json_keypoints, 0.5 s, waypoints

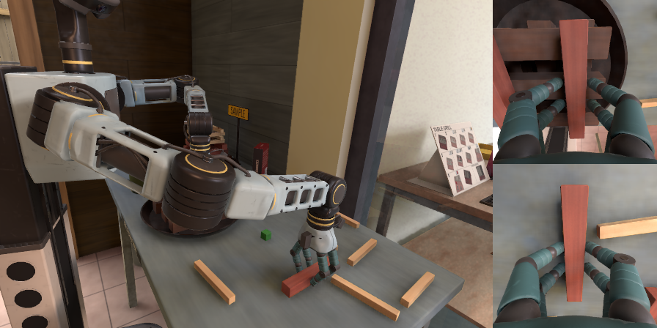R 559 -321 869, 0 0 -100, 33 -95 0, 25, tips 19 -21 131, 19 20 132, -19 20 132, -19 -22 132. L 340 8 952, 0 0 -100, 24 -97 0, 34, tips 19 26 131, 19 -25 131, -19 -24 130, -19 27 131. Base. Camera 219 -776 1321, 31 90 -32, 95 -31 5
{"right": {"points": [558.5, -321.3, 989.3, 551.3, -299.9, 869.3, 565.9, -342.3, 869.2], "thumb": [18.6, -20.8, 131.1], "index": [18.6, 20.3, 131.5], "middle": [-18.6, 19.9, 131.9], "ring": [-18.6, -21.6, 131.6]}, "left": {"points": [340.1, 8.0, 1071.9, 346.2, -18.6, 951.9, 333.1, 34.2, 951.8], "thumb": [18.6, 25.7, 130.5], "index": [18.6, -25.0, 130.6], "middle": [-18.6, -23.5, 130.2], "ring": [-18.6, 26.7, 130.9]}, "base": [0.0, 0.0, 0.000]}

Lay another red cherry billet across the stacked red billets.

{"right": {"points": [552.5, -314.5, 1016.1, 548.4, -302.0, 896.1, 556.9, -326.6, 896.1], "thumb": [18.6, 2.8, 119.8], "index": [18.6, -15.0, 111.9], "middle": [-18.6, -16.6, 111.1], "ring": [-18.6, 15.5, 111.2]}, "left": {"points": [345.2, 40.7, 1127.8, 352.4, 12.2, 1007.9, 337.7, 68.3, 1007.7], "thumb": [18.6, 27.4, 130.5], "index": [18.6, -26.4, 130.5], "middle": [-18.6, -27.1, 131.0], "ring": [-18.6, 27.9, 130.8]}, "base": [0.1, -0.1, 0.000]}
